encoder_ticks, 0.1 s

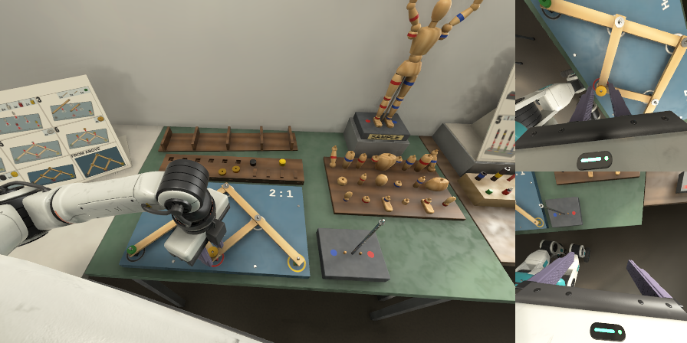R joints 101 85 -70 132 -67 112 -128, 280 -342 300, 0 0 -100, 0 -100 0, 128. L joints 38 45 -60 135 -122 106 156, 289 172 61, 0 1 -100, 99 -16 0, 36. Torso joints 339. Base. Head 16 50. Camera 144 21 564, 62 18 -76, 28 -96 0
3196,3010,1254,3549,1282,3320,592,128,2479,2563,1369,3585,656,3254,3824,36,339,0,0,2048,2231,2614

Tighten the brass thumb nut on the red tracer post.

3196,3010,1254,3549,1282,3320,592,128,2480,2564,1368,3585,656,3253,3820,0,339,0,0,2048,2231,2614
